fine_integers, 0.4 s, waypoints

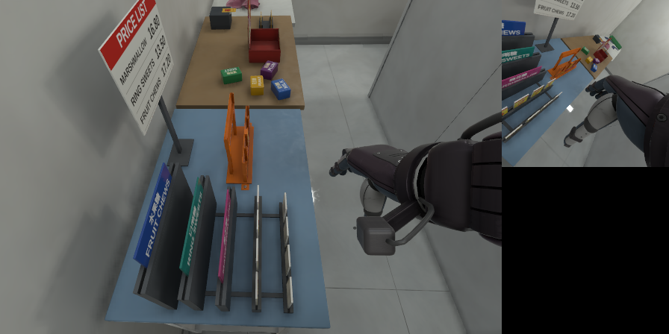R 443 -105 1194, 0 0 -100, 100 0 0, 81, tips 13 -10 103, 18 89 104, 3 90 105, -11 90 102, -24 88 86. Base. Camera 306 45 1482, 60 -8 -80, -16 -99 -2
44324,-10515,119411,-22210,-22205,-11,8060,1252,-1034,10329,1776,8898,10428,330,8961,10529,-1055,8989,10218,-2366,8784,8577,0,0,0

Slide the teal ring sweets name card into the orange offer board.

44385,-10511,119435,-22209,-22206,-7,8060,1252,-1034,10329,1776,8898,10428,329,8961,10529,-1056,8989,10218,-2367,8783,8577,1194,-9928,1916
